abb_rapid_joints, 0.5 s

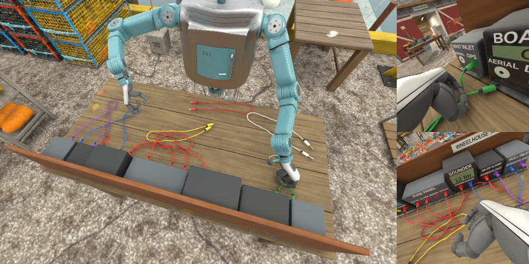R joints 26 75 -27 115 85 -53 83, 454 -283 982, 0 82 -57, 74 -38 -56, 15, tips 18 26 107, 17 68 108, 7 43 74. L joints 40 32 -26 68 5 -68 91, 618 439 829, 32 -12 -94, -35 -94 0, 0, tips 17 -43 107, 18 -56 109, 6 -44 63. Torso joints 328. Base. Camera 922 142 1672, -49 -16 -86, -26 96 -3
T_ROB_R: MoveAbsJ [25.9,74.8,-26.9,114.7,84.5,-53.3,82.8], vmax, fine, tool0;
T_ROB_R: g_MoveTo 14.6;
T_ROB_R: Set_thumb [17.5,25.9,106.7];
T_ROB_R: Set_index [17.1,67.8,107.8];
T_ROB_R: Set_middle [6.6,43.3,74.5];
T_ROB_L: MoveAbsJ [40.3,32.0,-25.8,67.5,4.9,-67.6,91.0], vmax, fine, tool0;
T_ROB_L: g_MoveTo 0.0;
T_ROB_L: Set_thumb [17.2,-43.4,107.3];
T_ROB_L: Set_index [18.5,-55.8,108.8];
T_ROB_L: Set_middle [6.3,-44.4,63.4];
Set_torso [328.2];
Set_base [0.0,0.0,0.0];

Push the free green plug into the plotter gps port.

T_ROB_R: MoveAbsJ [25.9,74.8,-26.9,114.8,84.5,-53.3,82.8], vmax, fine, tool0;
T_ROB_R: g_MoveTo 15.1;
T_ROB_R: Set_thumb [17.6,25.8,106.7];
T_ROB_R: Set_index [16.6,68.6,107.8];
T_ROB_R: Set_middle [6.6,43.4,73.7];
T_ROB_L: MoveAbsJ [35.1,38.3,-23.5,80.3,8.7,-73.9,91.3], vmax, fine, tool0;
T_ROB_L: g_MoveTo 9.4;
T_ROB_L: Set_thumb [17.3,-28.5,106.9];
T_ROB_L: Set_index [17.6,-65.7,108.2];
T_ROB_L: Set_middle [6.3,-43.5,72.6];
Set_base [0.0,0.1,0.0];
